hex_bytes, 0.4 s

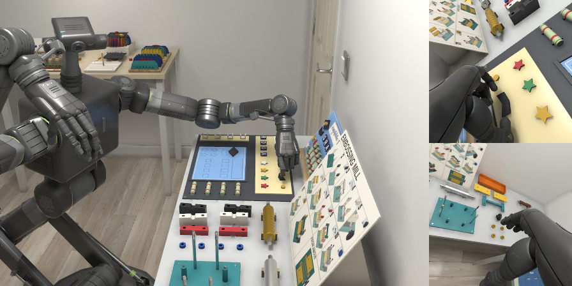R -293 420 866, 0 100 0, 89 0 -45, 96, tips 15 -12 123, 21 106 124, 4 106 125, -13 107 122, -28 104 102. L 204 799 1407, 0 100 0, 1 0 100, 32, tips 15 -14 108, 16 -79 109, 6 -44 74, -10 -40 66, -21 -39 59. Base. Camera 818, -1 44 90, 100 2 0

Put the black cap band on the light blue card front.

7FB7FF8018008008000008008008008008008008008008008008008008008008007D57C581E8007FB890A8E800800800800800800800800800800800800800800800800800800
